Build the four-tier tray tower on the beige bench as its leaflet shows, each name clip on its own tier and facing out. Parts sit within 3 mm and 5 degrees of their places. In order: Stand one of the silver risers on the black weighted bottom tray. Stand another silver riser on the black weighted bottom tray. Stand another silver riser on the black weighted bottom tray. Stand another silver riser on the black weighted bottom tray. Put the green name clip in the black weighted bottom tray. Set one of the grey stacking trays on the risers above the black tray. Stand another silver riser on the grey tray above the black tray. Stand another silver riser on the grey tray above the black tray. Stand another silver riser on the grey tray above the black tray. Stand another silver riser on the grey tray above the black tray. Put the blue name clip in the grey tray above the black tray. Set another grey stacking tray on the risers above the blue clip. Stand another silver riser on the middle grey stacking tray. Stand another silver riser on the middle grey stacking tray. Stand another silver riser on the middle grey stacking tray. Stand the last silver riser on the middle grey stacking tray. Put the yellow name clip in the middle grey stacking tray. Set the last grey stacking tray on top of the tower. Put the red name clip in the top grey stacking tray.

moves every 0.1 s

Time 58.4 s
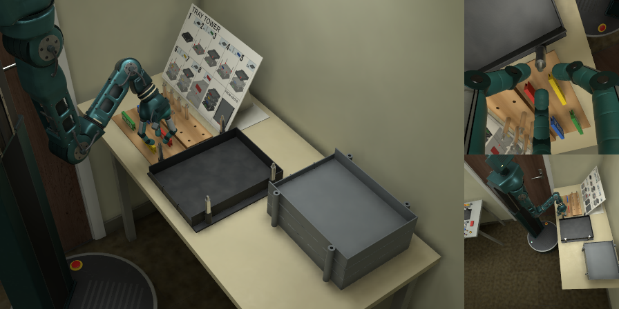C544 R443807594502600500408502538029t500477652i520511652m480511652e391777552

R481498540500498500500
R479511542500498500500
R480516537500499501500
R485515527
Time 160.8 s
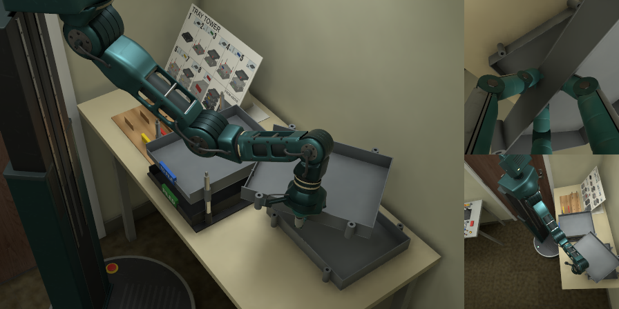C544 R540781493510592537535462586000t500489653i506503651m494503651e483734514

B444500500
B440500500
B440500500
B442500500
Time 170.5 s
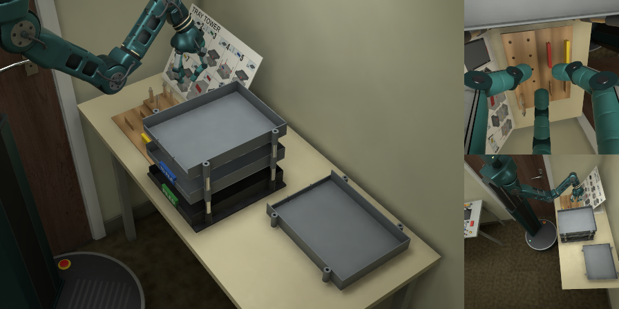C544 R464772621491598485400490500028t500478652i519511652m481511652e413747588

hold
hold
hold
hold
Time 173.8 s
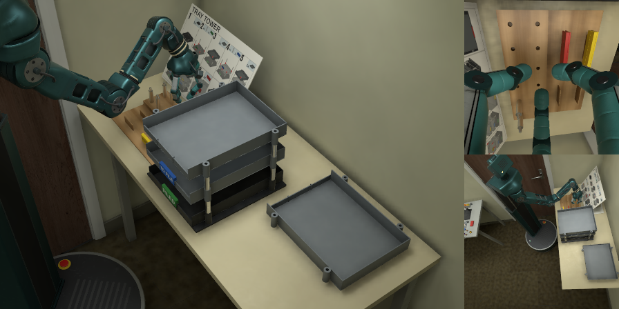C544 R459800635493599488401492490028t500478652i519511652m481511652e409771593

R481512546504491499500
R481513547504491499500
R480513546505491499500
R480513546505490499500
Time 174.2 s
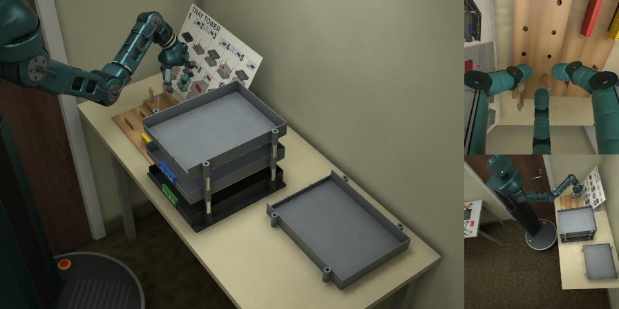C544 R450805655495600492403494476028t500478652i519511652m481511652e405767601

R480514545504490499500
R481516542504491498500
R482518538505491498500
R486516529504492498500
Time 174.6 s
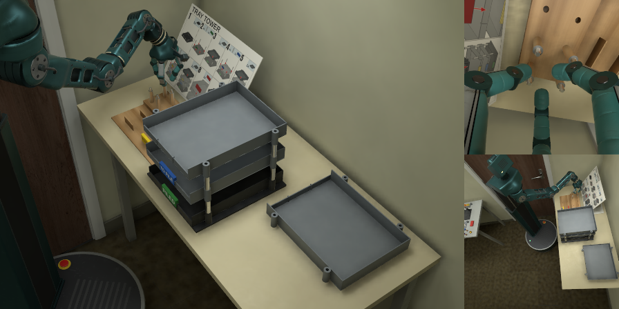C544 R441813674498600497408497462028t500478652i519511652m481511652e401761609

R491512518503495499500
R496506508502498499500
R499502502
hold
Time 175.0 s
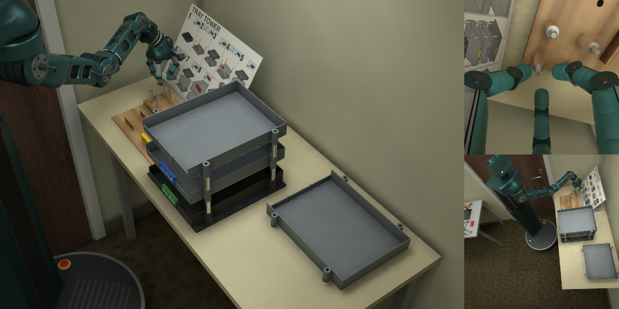C544 R439816679500600499409499458028t500478652i519511652m481511652e399759611

hold
R502506501
R504512502
R504516501501500500500
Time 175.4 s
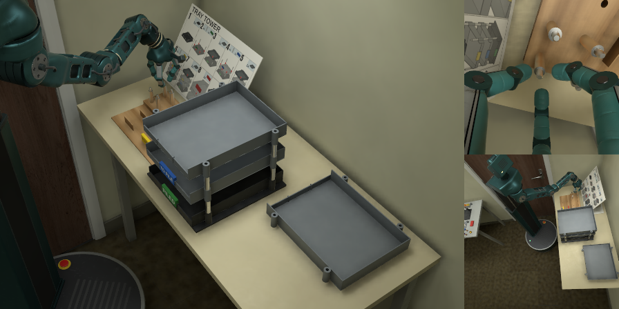C544 R439819680500600499409499458028t500478652i519511652m481511652e400758611

R502518501
R500518500
R500513500
R500507500
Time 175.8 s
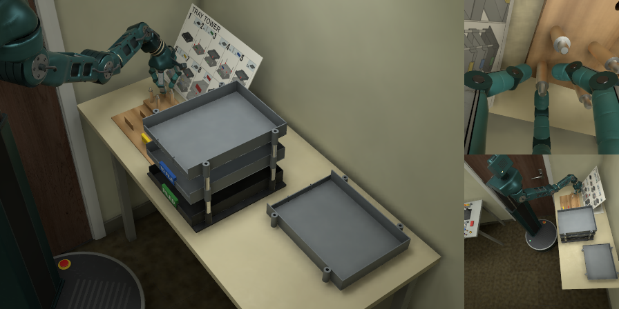C544 R440826680500600500409500458028t500478652i519511652m481511652e400757612

hold
hold
hold
Rt500503500i498499500m502499500
Rt500505500i496498500m504498500
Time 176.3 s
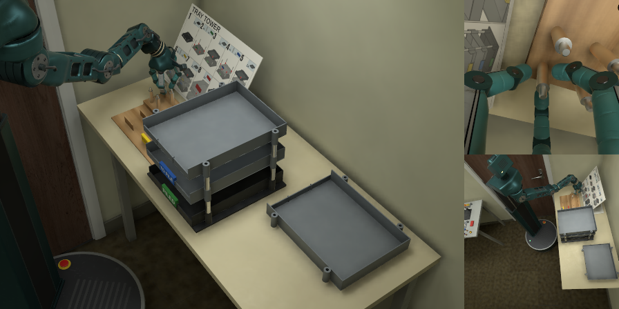C544 R440826680500600500409500458027t500479652i519511652m481511652e400757612

Rt500505500i496498500
Rt500505500i496498500m504498500
Rt500505500i496498500m504498500
Rt500505500i496498500m504498500
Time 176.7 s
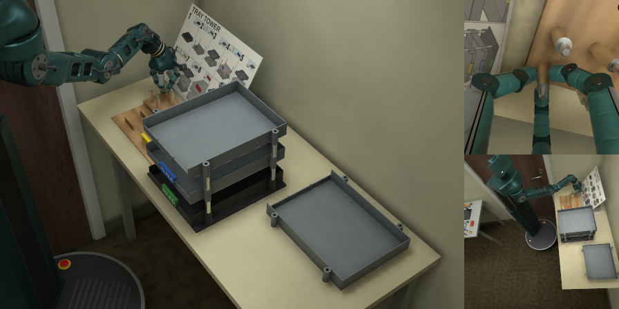C544 R440826680500600500409500458015t500486653i514508653m486508652e400757612

Rt500505500i496497500m504498500
Rt500501499i498499499m501499499
Rt500505497i492496496m507496496
Rt500510494i487492492m513492492
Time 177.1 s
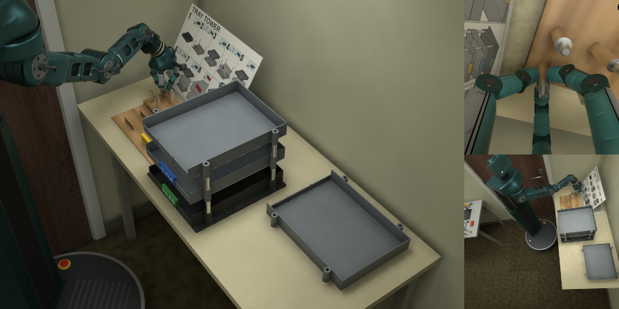C544 R440826680500600500409500458012t500488652i513507653m487508652e400757612

Rt500513493i484491490m516491490
Rt500512494
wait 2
R500490500
R500478500t500511494
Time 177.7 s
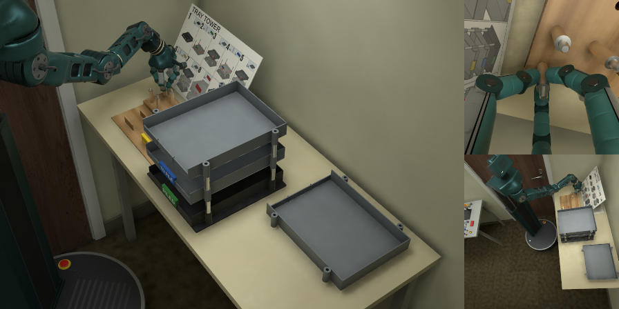C544 R440823680500600500409500458009t500489652i512507652m488507652e400757612

R500464499
R501454498
R506451492499502502500
R513453484498505503500
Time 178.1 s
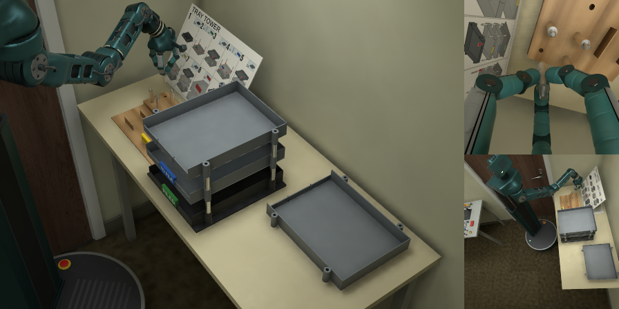C544 R442804678499600500408499460009t500489652i512507652m488507652e401758611

R520459476497507504500
R526465469496508504500
R529468465496508504500
R530470464496508503500
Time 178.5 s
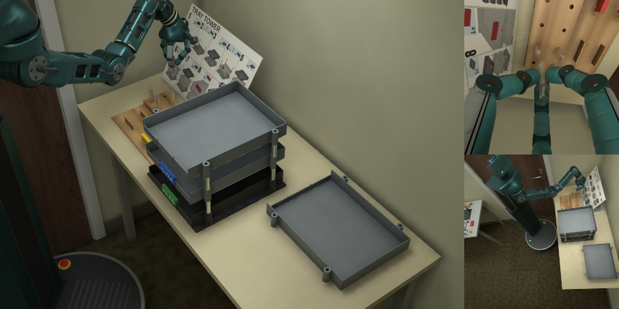C544 R453788664493600496405492471009t500489652i512507652m488507652e409756609

R530473463496507503500
R530474462497507503500
R530475462498507502500
R530476462498507502500
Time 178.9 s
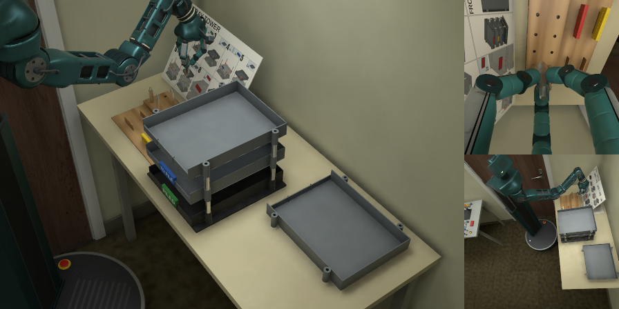C544 R466777647489599494402488482009t500489652i512507652m488507652e419753605

R530476461498506502500
R530477461498506501500
R531479460498506501500
R531480460499506501500
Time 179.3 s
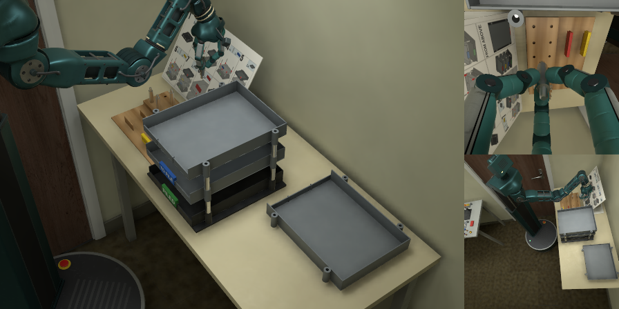C544 R480767630486599493401485491009t500489652i512507652m488507652e430748598

R532482459499506500500
R533484459499506499500
R533488459500506499500
R533491459500506498500
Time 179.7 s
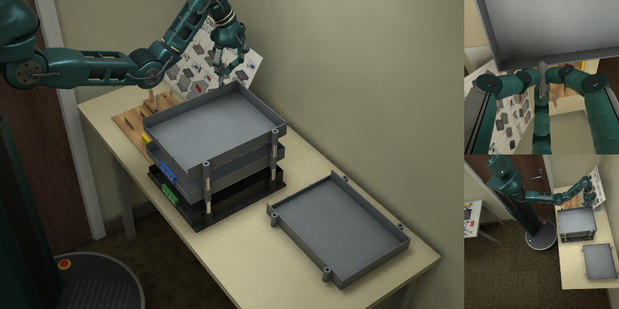C544 R494761612486599494401486501009t500489652i512507652m488507652e440743589

R534495458500506497500
R535497458501506497500
R534500458501505497500
R534501458501505496500
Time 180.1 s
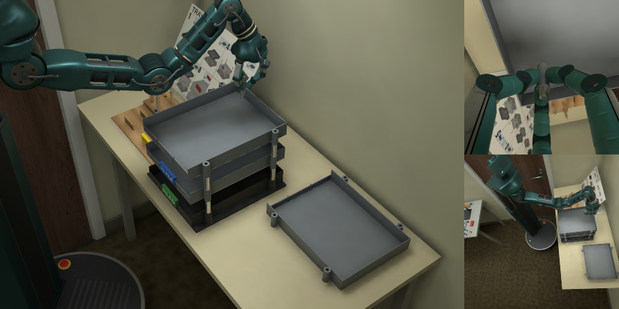C544 R510760594490599496401490509009t500489652i512507652m488507652e447740578

R533503459501505495500i484492490
R533504458501505495500
R532505459502505495500
R530505462502504495500
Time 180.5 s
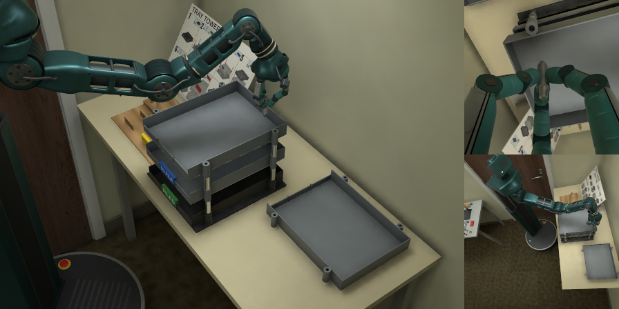C544 R525762575496600499401496516009t500489652i512507652m488507652e453736567

R523505470501503496500
R515503481501502497500
R507501491
R502500498
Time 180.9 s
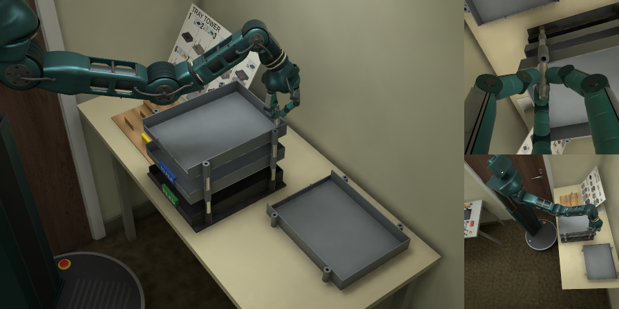C544 R530763568499600500402499519009t500489652i512507652m488507652e455734561

R500500501500500499500i484492490
Ri484492490
Ri484492490
Rt500510495i484492491
R499502500500501500500i484492491m516492491
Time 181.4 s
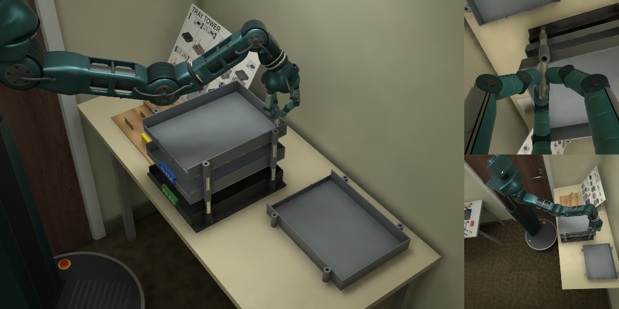C544 R530763568500600500402500519009t500489652i512507652m488507652e455735561

R499503500500502501500i484492490m516492491
R499504500500503501500i484492490m516492491
R499504500500503501500i484492490m516492491
R499505501500502501500i484492490m516492491
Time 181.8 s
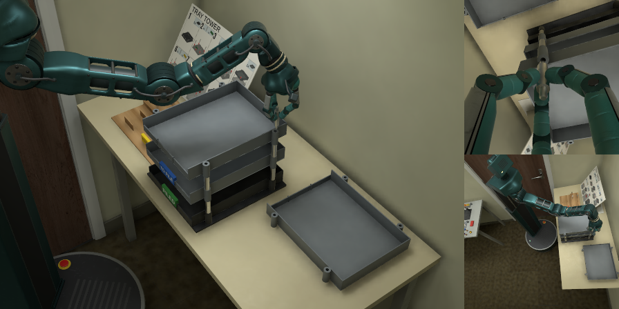C544 R530765568499600500403499523009t500489652i512507652m488507652e454735561

R499504500500502501500i484492490m516492491
R499504500i484492490m516492491
R500504500i484492490m516492491
R500503500i484492490m516492491
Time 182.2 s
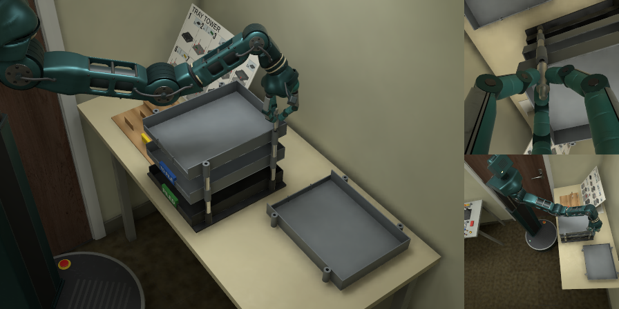C544 R530767568498600500403498524009t500489652i512507652m488507652e454735561

R500503500i484492491m516492491
R500502500i484493491m516492491
R500502500i484493491m516492491
R500503500i484493490m516492491
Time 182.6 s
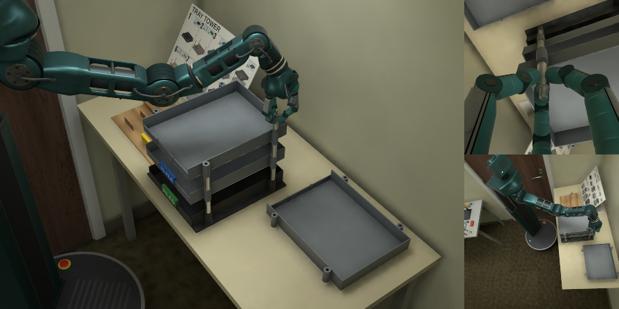C544 R530768568498600500403498524009t500489652i512507652m488507652e454736561

R500505500i484493490m516492491
R500505500i484493491m516492491
R499504500i484493491m516492491
R499504500i484493491m516492491
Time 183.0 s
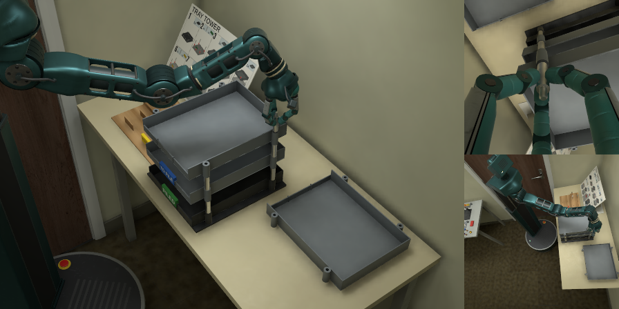C544 R530770568498600500403498524009t500489652i512507652m488507652e454737561

R500504500i483493491m516492491
R500503500i483493491m516492491
Ri483493491m516492491
Ri483493491m516492491
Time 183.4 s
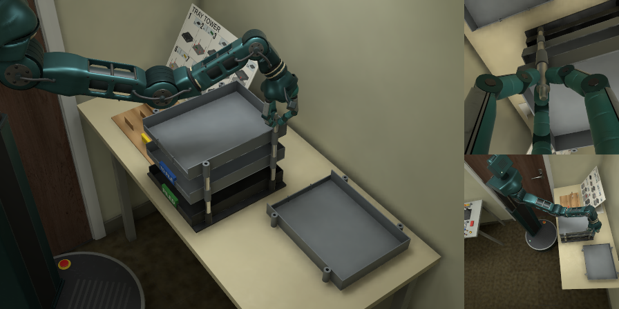C544 R530771568498600500403498524009t500489652i512507652m488507652e454738561

Ri483493491m516492491
R501500500i483493491m516492491
Ri483493491m516492491
Ri483493490m516492491
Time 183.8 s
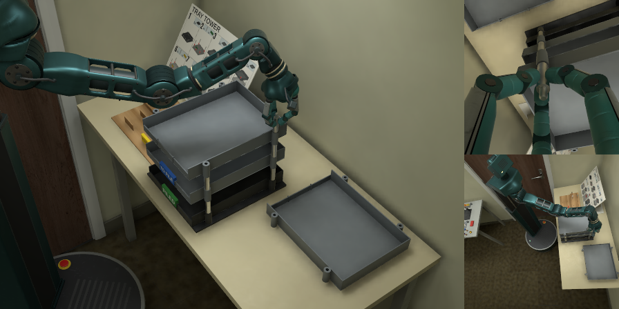C544 R530771568498600500403498524009t500489652i512507652m488507652e454737561

Ri483493490m516492491
Rt500509496i486494492m514493493
R500501500t500504498i494497497m506497497
Rt500499500i501500500m499500500
Rt500499500
R500501500t500498500i501501500m499501500
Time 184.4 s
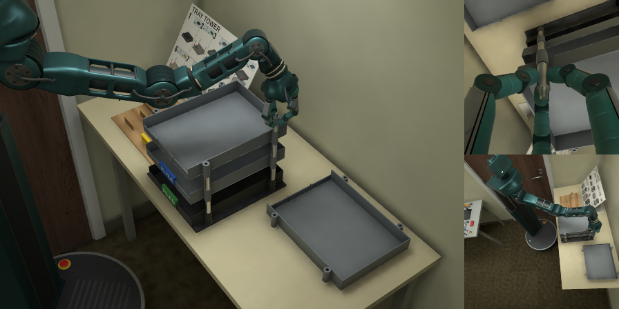C544 R530771568498600500403498524013t500487652i513508652m486508652e454737561

Rt500498500i502501500m498501500
Rt500495500i504502500m496502500
Rt500494500i504502500m496503500
Rt500495500m498501500
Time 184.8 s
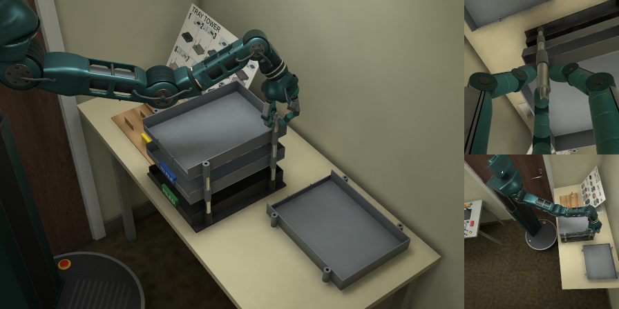C544 R530771568498600500403498524021t500483652i517510652m483510652e454737561

hold
hold
Rt500499500
Rm499500500
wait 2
R500491500t500498500i501501500m499501500
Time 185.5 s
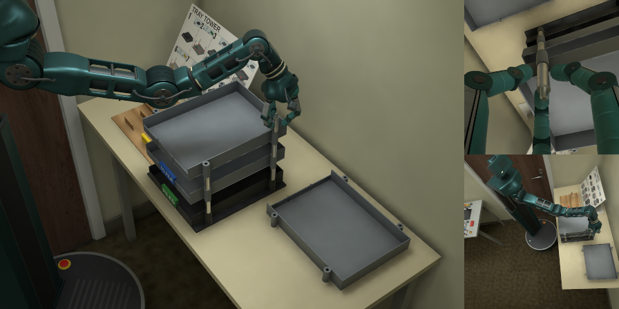C544 R530771568498600500403498524025t500479652i518510652m482510652e454737561

R499481502
R494474509498499500500
R488473519497497499500
R481482532497496499500
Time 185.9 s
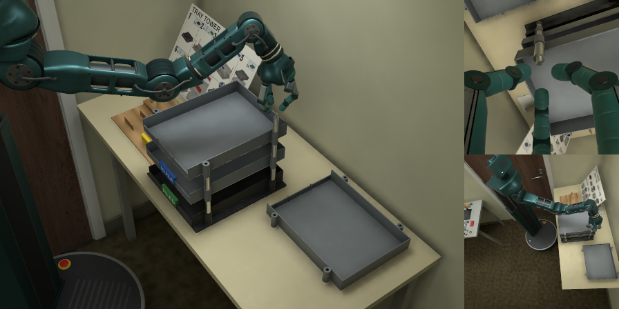C544 R526760574499600498402500522028t500477652i519511652m481511652e454734565

R475495542496495501500
R473503545497495502500
R472506544498496501500
R472508543499496501500
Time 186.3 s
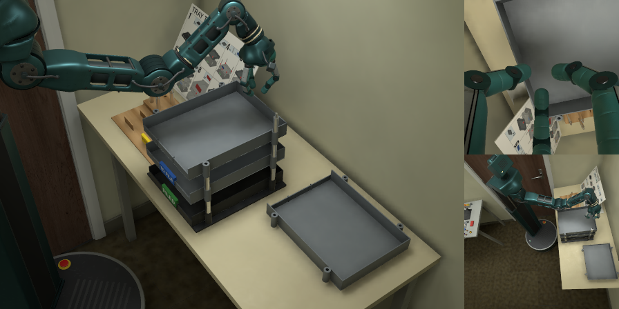C544 R514761593499600494401500515028t500477652i519511652m481511652e448740577

R472510543499496501500
R472511543499496501500
R471512543500495501500
R471513542500495501500
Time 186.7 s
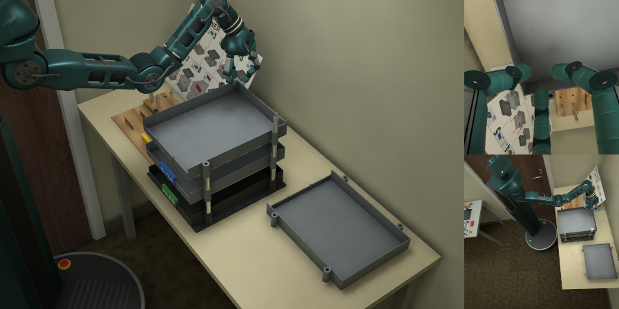C544 R501766612498600493400499508028t500477652i519511652m481511652e440745587

R471514541500496500500
R471515540501496500500
R471517539501495500500
R471520537500496500500
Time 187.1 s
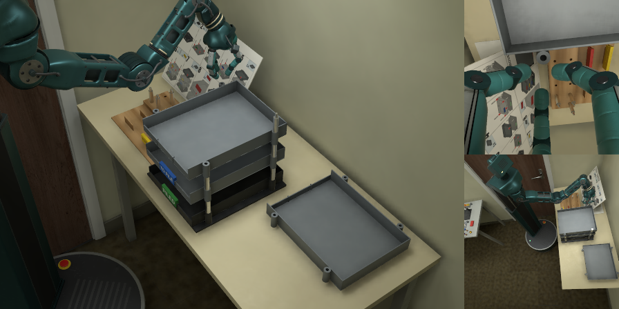C544 R489773630499600493400499501028t500477652i519511652m481511652e431750596

R470523536500496501500
R470526534501496501500
R470527531501496500500
R470529530501496500500
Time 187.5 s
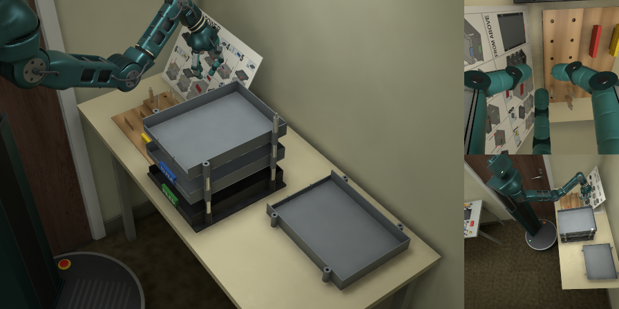C544 R475785645499600493400499495028t500477652i519511652m481511652e421755601

R470531529501497500500
R470532528501497500500
R470532527502496500500
R469532526503496500500
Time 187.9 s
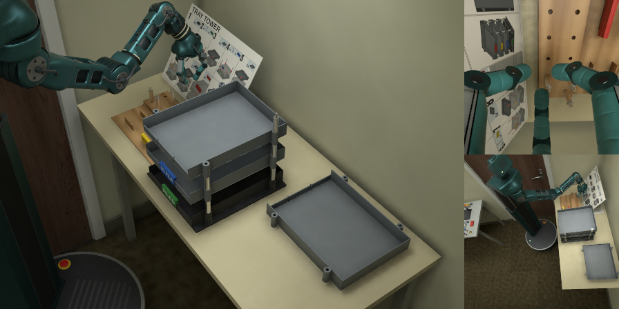C544 R462799657499600495401499490028t500477652i519511652m481511652e412759604

R470532526503496500500
R471531524503496500500
R473529522503496500500
R479523517503497500500
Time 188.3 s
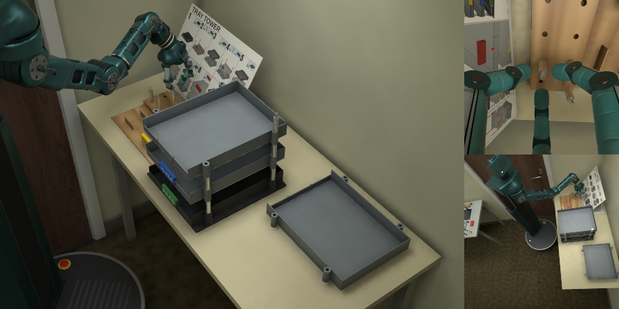C544 R449813667499600499401499484028t500477652i519511652m481511652e404762606

R486515511
R492507505501499500500
hold
hold
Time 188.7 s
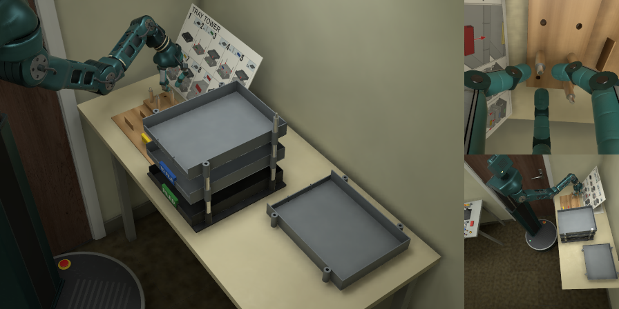C544 R446815669500600500402500482028t500477652i519511652m481511652e402763607

hold
R501506500
R502513500
R502518500
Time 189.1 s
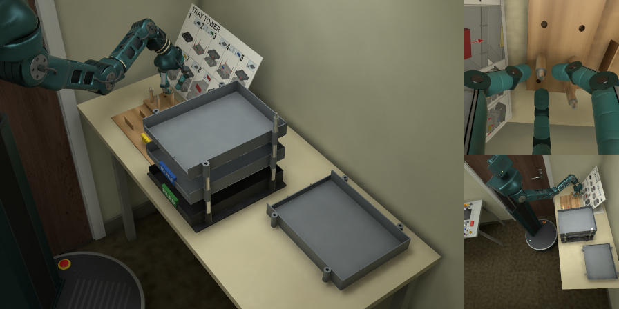C544 R447819669499600500402499482028t500477652i519511652m481511652e402762606

R501520500
R500518500
R500513500
R500507500
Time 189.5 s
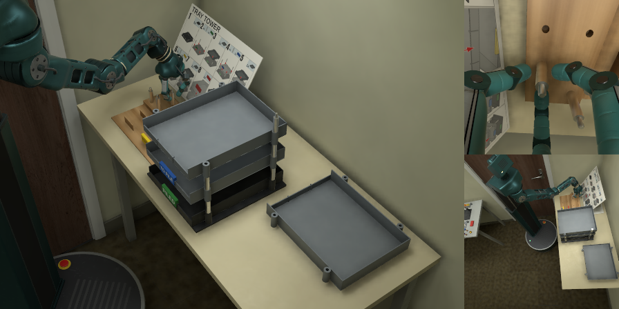C544 R447826670499600500402499482028t500477652i519511652m481511652e402762607

hold
hold
hold
Rt500504500i496498500m504498500
hold
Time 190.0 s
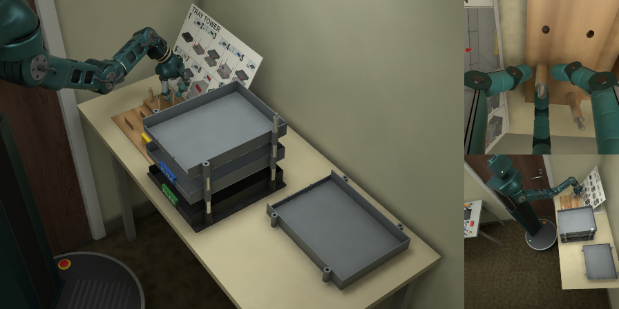C544 R447826670499600500402499482024t500480652i518510652m483510652e402762607

Rt500504500i496498500
Rt500504500i496498500m504498500
Rt500504500i496498500m504498500
Rt500504500i496498500m504498500
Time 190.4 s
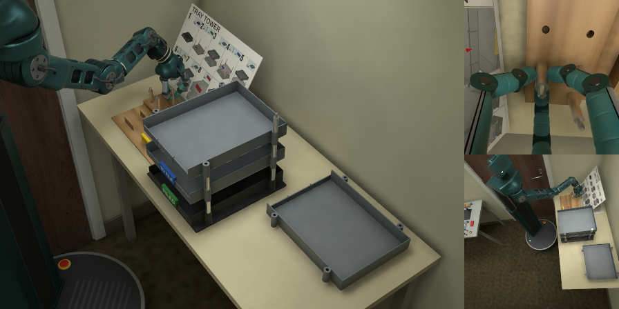C544 R447826670499600500402499482014t500485652i513508653m487508652e402762607

Rt500504500i496498500m504498500
Rt500500501i499500500m501500500
Rt500504498i493496496m507496496
Rt500509495i487493492m513493492
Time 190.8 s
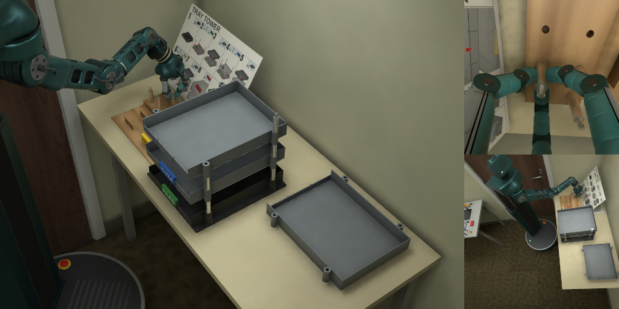C544 R447826670499600500402499482011t500486652i512507652m488507652e402762607

Rt500512493i483491490m516491490
hold
hold
hold
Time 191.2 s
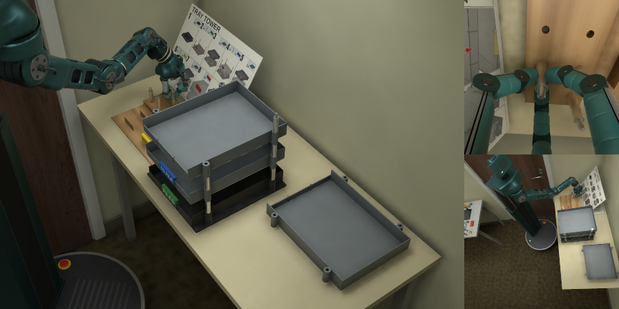C544 R447826670499600500402499482010t500487651i511506652m489507652e402762607

R500491500
R501480499
R502470498
R505463495500501500500
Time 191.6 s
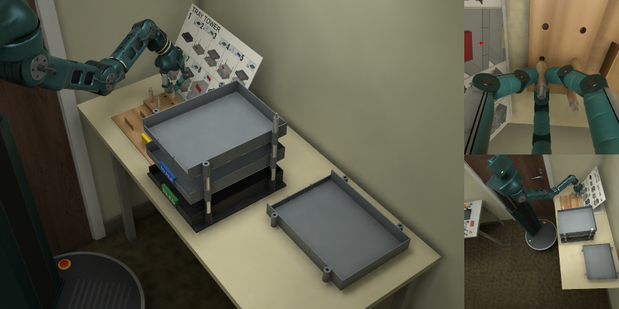C544 R448816669500600500402500483010t500487651i511506652m489507652e402763606

R513460488500501501500
R520461481499501502500
R525463477499502502500
R527465476500502502500
